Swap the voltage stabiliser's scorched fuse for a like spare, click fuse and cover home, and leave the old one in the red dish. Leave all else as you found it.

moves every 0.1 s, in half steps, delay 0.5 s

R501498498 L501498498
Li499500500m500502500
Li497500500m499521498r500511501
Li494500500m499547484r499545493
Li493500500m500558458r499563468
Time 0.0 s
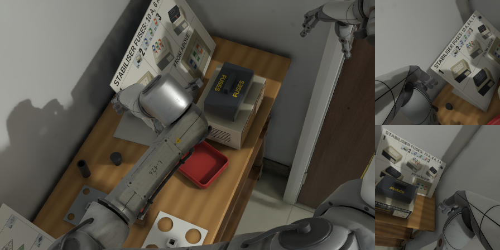C557 R576734458500600500430500571104t509490633i525612635m507613635r489613631e661731409 L466737406500600500570500429103t509510633i525388635m506387635r489387631e451694305

Lm501541454r500553443
Li497500500m501517467r501524450
hold
Lm500501493r501500492
Lt500498501i500503501m500500495
R488502496500498500500t501503501i500497501m500496500r500496500 L508510496500496500500t501494501i500507501
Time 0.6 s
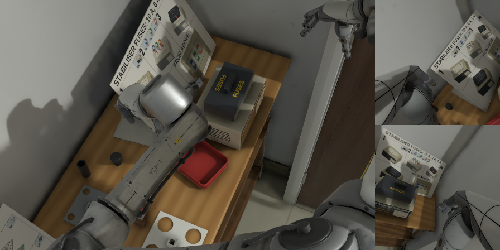C557 R576734458500600500430500571104t509490633i525612635m507613635r489613631e661731409 L466737406500600500570500429077t509510633i518388634m505445606r488444612e451694305

R470508492500494500500t501507501i500493501m500493500r500493500 L522526494500492500500t501491501i500510501
R446516491500490500500t502510500i500490500m500490500r500490500 L539546492500486500500t502490500i500510500
R426524491500486500500t502511500i500490499m500489500r500490500 L553564490500478500500t501493500i500510500
R413528488502484501500t502509500i500491499m500489500r500489500 L561578489502474501500i500510500
R405530485502484501500t501509500i500491500m500489500r500489500 L567584491502474501500t501498499i500505500e557568524
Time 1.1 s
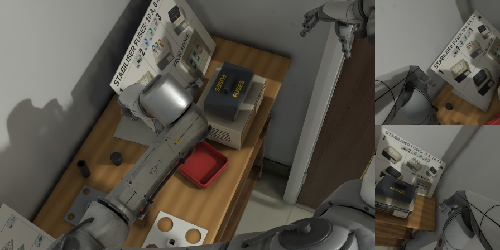C557 R576734458500600500430500571104t509490633i525612635m507613635r489613631e661731409 L466737406500600500571500429072t509509633i516389635m506453581r489457572e451694305

R401530484502482501500t502510500i500490500m500489500r500489500 L569582490500474500500t501494500i500504500e559562525
R400532486499482502500t502510500i500490500m500489500r500489500 L563576490500476500500t502491500i500504500e559556522
R401532487499482502500t502510500i500490500m500489500r500489500 L550562491500480500500t499500500i500502500e552546517
R400532486500482503500t502510500i500489500m500489500r500489500 L539544492500484500500t500485499i501518498m500500498r500500498e540534513
R404530487502482501500t502509500i500489500m500495500r500495500 L523526493500490500500t500500499i500501500m500501500r500500499
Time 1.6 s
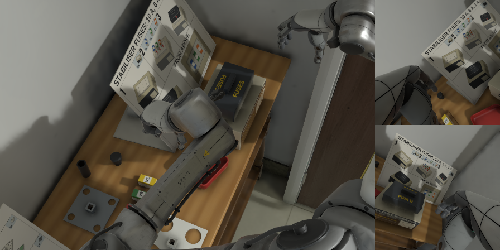C557 R558741456500600500422500563076t511505634i525597635m506597635r489597631e651733413 L479753404500600500582500442052t511498634i516407636m506453580r489457572e459706309

R411526487502484501500t501508500i500495500m500495500r500495500 L508510496t500498500
R429520488500488503500t500502500i500496500m500496500r500496500 Lt500495500i500501500m500500501
R449516491500490503500t500503500 Lt500499500i500497500r500500501
R471508495t500505499i500495499m500498499
R490502497t502521495i499488497m500494498
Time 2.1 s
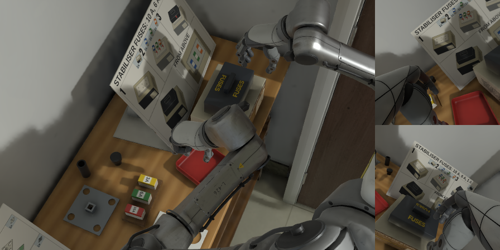C557 R532750453501600500413501549044t514520634i525580635m506579635r489580631e632735418 L492770403500600500591500459035t512487634i517419635m506453579r489457571e473720313

Rt500501500i500501500m500500501
Rt499495501i500504501m500501501
R501498498 L501498498
hold
hold
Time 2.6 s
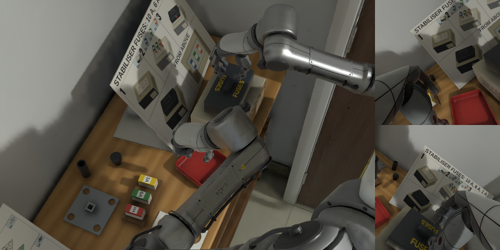C557 R517754452500600500409500541029t515528634i525573635m506574635r489575631e619735420 L492770403500600500591500459037t513486634i516412635m506453580r489457571e474721313

R501496496
L502498497
hold
hold
R501500498
R503512500
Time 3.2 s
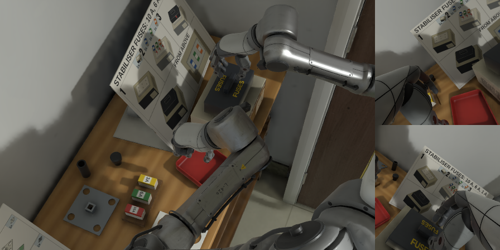C557 R517754452500600500409500541031t515527634i525574635m506574635r489575631e619735420 L492770403500600500591500459038t512487634i516411635m506453580r489457571e474721313

R503524500
R501532498
R501534498t500501500i500499500m500498500r500498500
R501532498t501504500i500496500m500495500r500495500
R501526498m500495500r500495500
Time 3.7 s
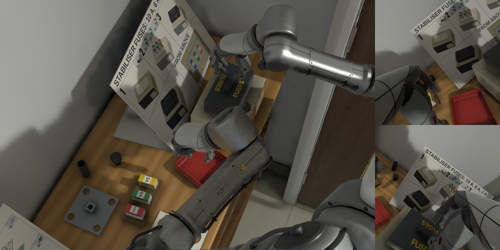C557 R517754452500600500409500541031t515527634i525574635m506574635r489575631e619735420 L493770402500600500591500459038t512487634i516411635m506453580r489457571e474721313

R501516498t501504500i500496500m500495500r500495500
Rt500503500i500496500m500495500r500495500
Rt500503501i500496501m500495500r500495500
Rt500503500i500496500m500495499r500495500
Rt501504500i500495500m500499499r500495500
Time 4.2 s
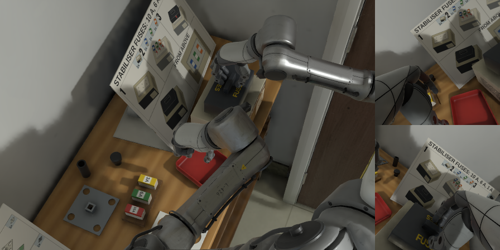C557 R517763452500600500409500541026t515529634i525572635m506571636r489572631e621736418 L493770402500600500591500459038t512487634i516411635m506453580r489457571e474721313

Rt501505500i500493500r500500499
Ri500499500r500501499
Rt501504500
Rt501510497i499490497m500497499r500499500
Rt503529487i497477491m500490496r500496499
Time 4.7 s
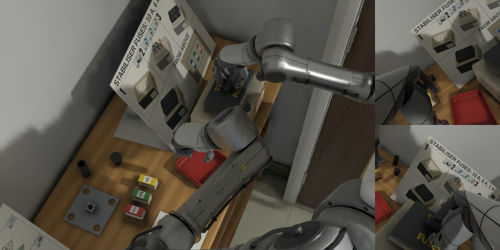C557 R517765452500600500409500541017t516533634i525567636m506566636r489566632e621737417 L493770402500600500591500459038t512487634i516411635m506453580r489457571e474721313

Rt506545473i495467484m499484493r500493497
Rt507549468i494465481m499484492r500492497
R502496497t507549467i493465481m499484492
R502490497t507549468
R501480496t507548468i494464481m499483492
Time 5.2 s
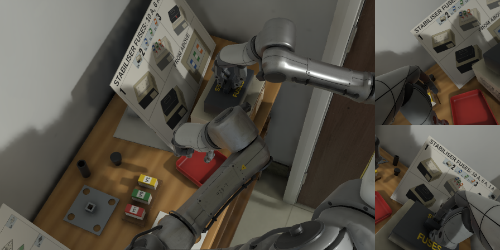C557 R517765452500600500409500541010t517539634i525565636m507566635r489566631e621737417 L493770402500600500591500459038t512487634i516411635m506453580r489457571e474721313

R501468496t507548468
R502460497t507548467
R505448496t507549467
R512436497t507548468i494464480m501484492 L502498501
R546448490t507548468 L509494515
R583474481t507548468 L517488531
R606492473t507548468 L528482549
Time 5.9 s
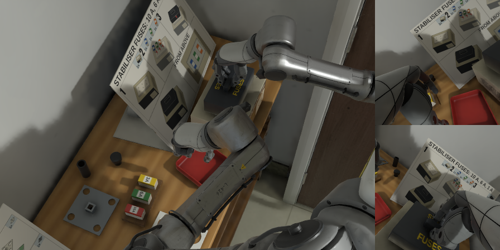C557 R517762452500600500409500541007t517540634i525563636m505564635r489564631e621736418 L492770403500600500591500459038t512487634i516411635m506453580r489457571e474721313

R611498474t507548468 L537478564e525490572
R610506476t507548468 L543476576e532486583
R605516478t507548468 L542474580e540484586
R600532476t507548468 L542474583e544480584
R594546476t507548468 L542474580e545476583
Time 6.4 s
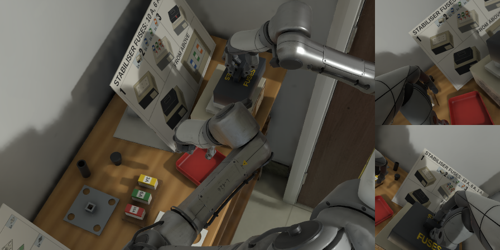C557 R524750450500600500409500541007t517540633i525563636m507564635r489564631e627735419 L493770405500600500591500459038t512487634i516411635m506453580r489457571e476721317

R581556479t507548468 L539476573e542476573
R566558483t507548468 L535478562
R548548487t507548468 L525484547
R533534490t507548468 L516488532
R516516495t507548468 L509494515
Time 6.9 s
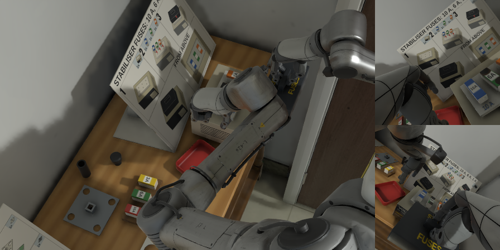C557 R554753444499600500409499541007t517540633i525563636m507564635r489564631e655734408 L505764426500600499591500459038t512487634i516411635m506453580r489457571e485718337

R505504496t507548468 L503496502
Rt507548468
Rt507548468
Rt507548468
Rt507548468
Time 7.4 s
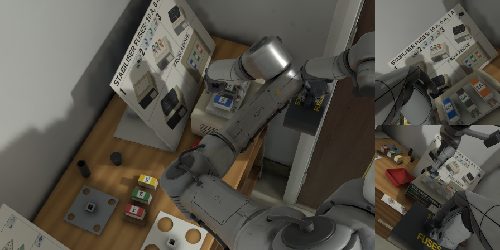C557 R570767440500600500409500541007t517540633i525563636m507564635r489564631e672730395 L513759441500600499591500459038t512487634i516411635m506453580r489457571e495713352

Rt507548468
Rt507548468
Rt507548468
Rt507548468
Rt507548468
Rt507548468
Rt506548469 L504500505
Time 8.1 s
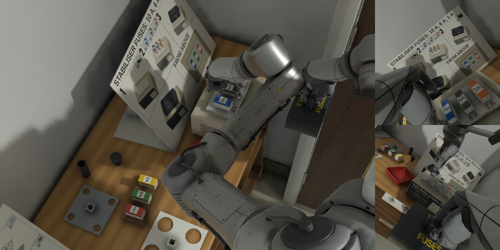C557 R571768440500600500409500541007t517540633i525563636m507564635r489564631e672730394 L513759442500600500591500459038t512487634i516411635m506453580r489457571e496713352

Rt506548469 L510508520
Rt506548469 L516516535e522478534
Rt506548469 L520524543e519462547
Rt506548469 L515528537e514460544
Rt506548469 L510532520e508470529
Rt506548469 L504534505t500498500i500503500e502480517
Rt506548469 L501534498t501497500i500505500e500484513
Rt506548469 L500524497e500488510
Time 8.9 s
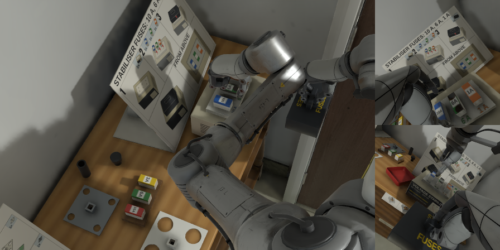C557 R571768440500600500409500541007t517540634i525563636m507564635r489564631e672730394 L515761446500600500591500459038t512487634i516411635m506453580r489457571e498711356

Rt506548469 Li500505500
Rt506548469 Lt500498500i499505500
Rt506548469 Li499505500
Rt506548469 Lt500497500i500500499
Rt506548469 Lt500497501i500499500
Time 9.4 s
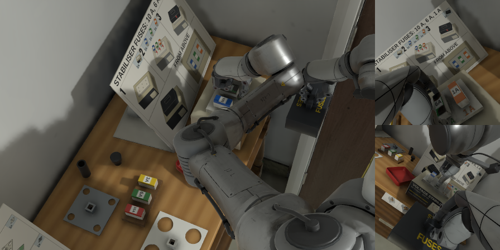C557 R571768440500600500409500541007t517540634i525563636m507564635r489564631e672730394 L517770452500600500591500459036t513486634i516414635m506453580r489457571e500704363

Rt506548469 Lt500496500
Rt506548469 Lt501496500
Rt506548469 Lt501495500
Rt506548469 Lt500500499i500502500
Rt506548469 Lt501488498i502514498m500500499r500500498
Rt506548469 Lt502475494i503526494m500500496r500500497
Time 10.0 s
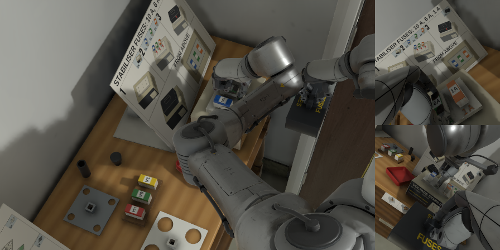C557 R571768440500600500409500541007t517540634i525563636m507564635r489564631e672730394 L517772452500600500591500459030t513481634i516417635m506453580r489457571e500703364

Rt506548469 Lt503466490i504534490r500500497
Rt506548469 L500492497t503467490i504532490m500500497r500500497
Rt506548469 L500484497t503466489i504534489m500500497r500500497e494484508
Rt506548469 L500472497t503466489m500500497r500500497e486472512
Rt506548469 L500458497t503466489m500500497r500499497e482466514
Rt506548469 L495446486t504465489i506533490m500500497r500499497e472472506
Rt506548469i493464479 L491440473t503466489m501500497r500499497e462480494
Rt506548469 L477448452t503466489m501500497r500499497e446490476
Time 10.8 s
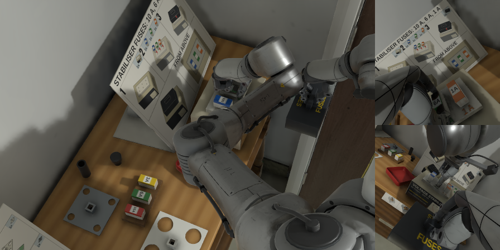C557 R571768440500600500409500541007t517540634i525563636m507564635r489564631e672730394 L517772452500600500591500459024t514477634i516420635m506453576r489457568e500703364

Rt506548469 L463472424t503466489m500499497e431502452
Rt506548469 L454494402t503466489r500499498e426514433
Rt506548469 L452502395t503466489m500499498r500498499e429516425
Rt506548469 L454516399t503466489e437518424
Rt506548469 L459536405t503466489e451520427
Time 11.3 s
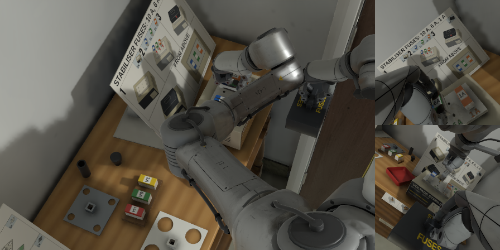C557 R571768440500600500409500541007t517540634i525563636m507564635r489564631e672730394 L517761450500600501591500459024t514477634i517419635m507453571r489455563e493697364

Rt506548469 L465560420t504466489
Rt506548469 L472582438t504466489
Rt506548469 L480592454t504466489
Rt506548469 L487590465t504466489
Rt506548469 L491576473t504466489
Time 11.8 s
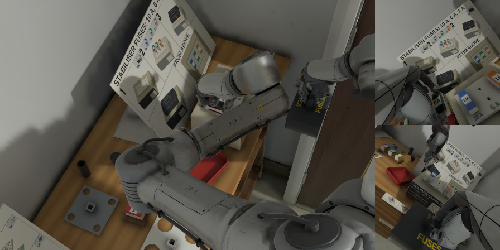C557 R571768440500600500409500541007t517540634i526563636m507564635r489564631e673730394 L505759428500600501591500459025t514477634i518419636m507452568r489453560e474699347

Rt506548469 L493556480500500500500t504466489
Rt506548469 L495534486t504466489
Rt506548469 Lt504466489
Rt506548469 L498500496t505466489
Rt506548469 Lt505466489
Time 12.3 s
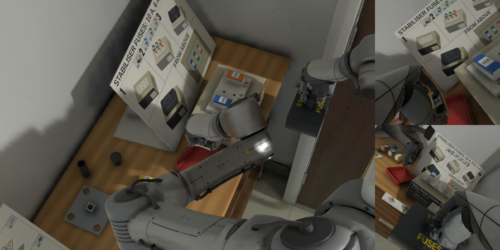C557 R571768440500600500409500541007t517540634i526563636m507564635r489564631e673730394 L499779413500600500591500459025t514477634i518419636m507452567r489453560e471708333

Rt506548469m498483491 L500498497t505466489
Rt506548469 L500506497
Rt506548469 L500522497502500501500
Rt506548469i493464479 L501530496
Rt506548469 L501528496
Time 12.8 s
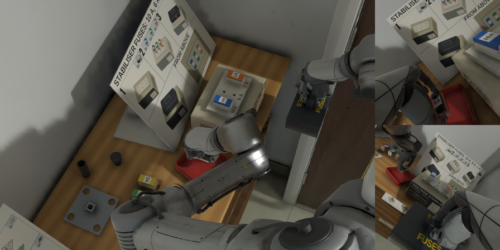C557 R571768440500600500409500541007t517540634i526563636m507564635r489564631e673730394 L497788410500600500591500459025t514477634i518419636m507452567r489453560e473712330

Rt506548469 L500522497
Rt506548469m499484492 L500516497
Rt506548469 L500510497t503482496i500518496
Rt506548469 L500504497t500499500i500501500
Rt506548469m501484492 Lt500501500i500499500
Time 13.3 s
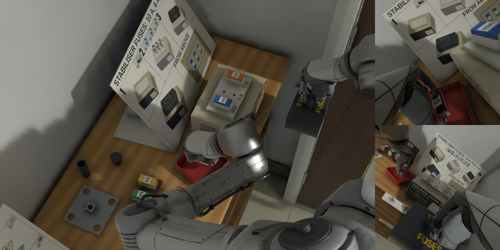C557 R571768440500600500409500541007t517540634i525563636m506564635r489564631e673730394 L497792410500600500591500459025t514477634i518419636m507452567r489453560e474714329

Rt506548469r501494498
Rt505548469 Lt500500499i501500500
Rt505548469 Lt500501500i501500500
Rt505548469 Lt499505500i500496500m500500501
Rt505548469 Lt499508500i499493500m500501506r500502505
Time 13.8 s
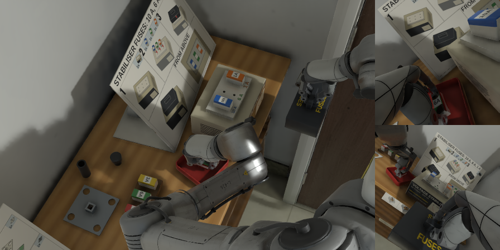C557 R571768440500600500409500541007t517540634i525563636m505564635r489564631e673730394 L497796410499600500591501459027t514478634i518418636m507452567r489453560e476716329

Rt505548469 Lt499506500i498495500m500502508r500501505
Rt505548469 Lt500502500i499499500m500502508r500501506
Rt505548469 Li499502499m499500506r500501505
Rt505548469 Li499502500m499499504r500502505
Rt505548469 Lm500499503r500502504
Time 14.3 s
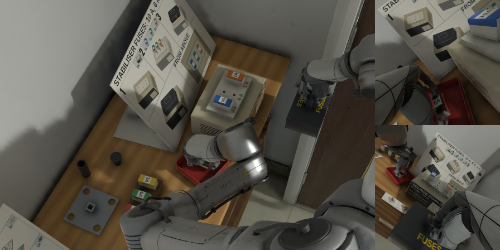C557 R571768440500600500409500541007t517540634i525563636m507564635r490564631e673730394 L497796410499600500591501459032t513482634i518415636m507452568r489453560e476716329

Rt505548470
Rt505548470
Rt505548470 L500490497t500502500i500498500e494492505
Rt505548469 L498474496e486486505
Rt505548470 L495454494e478480499
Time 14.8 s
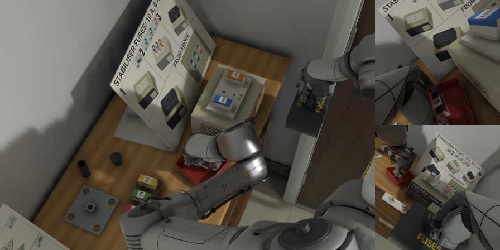C557 R571768440500600500409500541007t517540634i525563636m507564635r490564631e673730394 L497796410499600500591501459036t513485634i516413635m506453579r489456570e476716329

Rt505548470 L490434493e471474495
Rt505548470 L477426484e461468485
Rt505548470 L453430469500498500500e450462469
Rt505548470 L430448453500494500500e447462451
Rt505548470 L414474444498492499500e449468438
Rt505548470 L408498439498492499500e457474431
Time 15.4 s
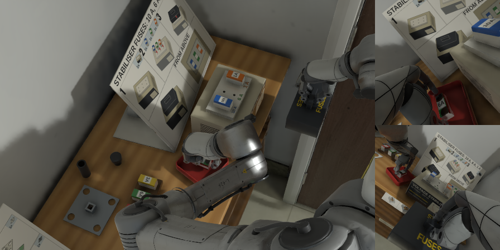C557 R571768440500600500409500541007t517540634i525563636m507564635r490564631e673730394 L497791410499600501591501459038t512487634i516411636m507453580r489457571e473713329

Rt505548470 L406510438500492500500e463476431
Rt505548470 L413520443500494500500e470480437
Rt505547470 L421532449500496500500e480486447
Rt505547470 L436536458
Rt505547470 L455530470
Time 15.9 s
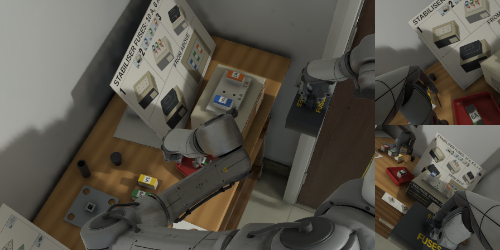C557 R571768440500600500409500541007t517540634i525563636m507564635r490564631e673730394 L483777401500600501593501462039t512487634i516411636m507453580r489457571e461704319

Rt505548470 L476520482
Rt505548470i493464479 L492508491
Rt505548470
Rt505548470
Rt505548470
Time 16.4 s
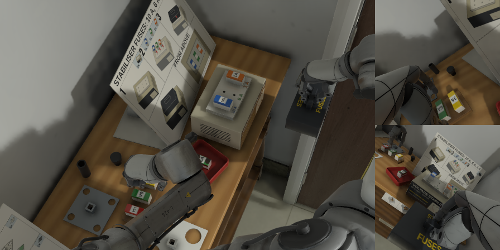C557 R571767440500600500409500541007t517540634i525563636m507564635r490564631e673730394 L462782389500600500594500467039t512487634i516411636m507453580r489457571e454700303

Rt505548470
Rt505548470
Rt505548470
Rt505548470 L500498500
Rt505548470
Rt505548470
Rt505548470
Rt505547470 L502502497
Rt505547470 L501512496
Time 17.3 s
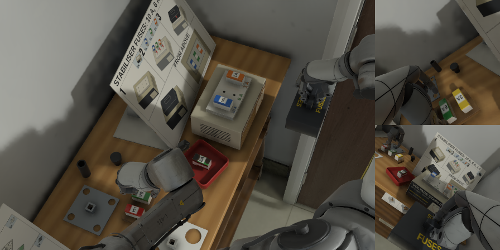C557 R571767440500600500409500541007t517540634i525563636m507564635r490564631e673730394 L458786386500600500594500467039t512487634i516411636m507453580r489457571e454700300

Rt505547470m499484491 L498524493
Rt505548470 L498530493
Rt505548470 L501532496t500499500i500501500e510514507
Rt505548470 L501530498t501496501i500504500e510512510
Rt505548470 L501526498e510512510
Rt505548470 L501516498t500498500i500505500
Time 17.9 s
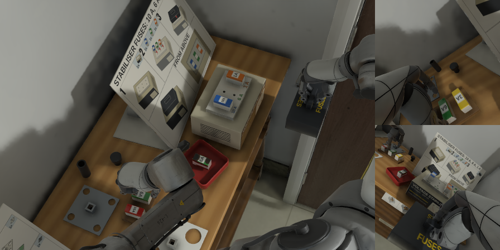C557 R571767440500600500409500541007t517540634i525563636m507564635r490564631e673730394 L458787386500600500594500467039t512487634i516411636m507453580r489457571e454701300

Rt505548470 Lt500499500i500505500
Rt505548470 Li500506500
Rt505548470 Lt500498500i500506500
Rt505548470 Lt501497500i500501500
Rt505548470 Lt501496500
